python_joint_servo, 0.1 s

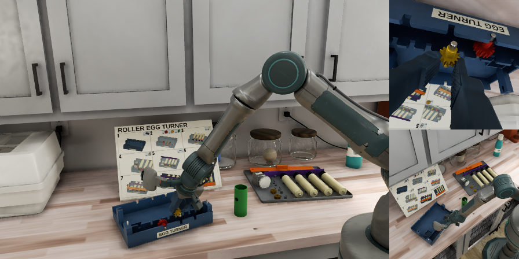R joints -39 46 101 99 -18 -59, 609 373 86, 57 8 -82, 7 99 14, 20. Torso joints 416. Base. Camera -284 816 648, 83 -50 -26, -52 -85 -2
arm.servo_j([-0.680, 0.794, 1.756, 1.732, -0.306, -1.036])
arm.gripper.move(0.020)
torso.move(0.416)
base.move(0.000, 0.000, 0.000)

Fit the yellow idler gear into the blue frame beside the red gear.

arm.servo_j([-0.679, 0.800, 1.754, 1.720, -0.304, -1.021])
arm.gripper.move(0.000)
